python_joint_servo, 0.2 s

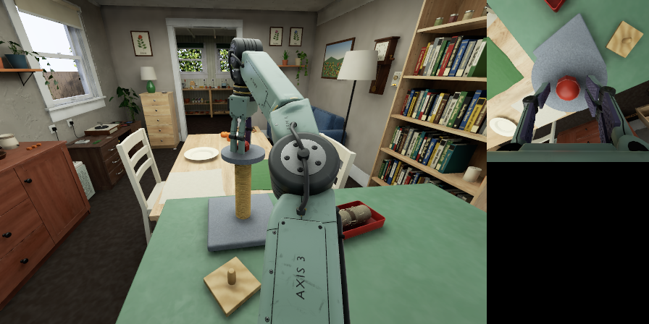R joints 10 124 -89 36 -68 114 137, 820 135 310, 5 4 -100, -97 25 -4, 62. Torso joints 605. Base. Camera 246 18 518, 89 18 -42, 20 -98 0
arm.servo_j([0.169, 2.169, -1.548, 0.634, -1.194, 1.985, 2.391])
arm.gripper.move(0.062)
torso.move(0.605)
base.move(0.000, 0.000, 0.000)

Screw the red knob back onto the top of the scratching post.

arm.servo_j([0.167, 2.169, -1.549, 0.632, -1.195, 1.985, 2.390])
arm.gripper.move(0.066)
base.move(0.000, 0.000, -0.001)
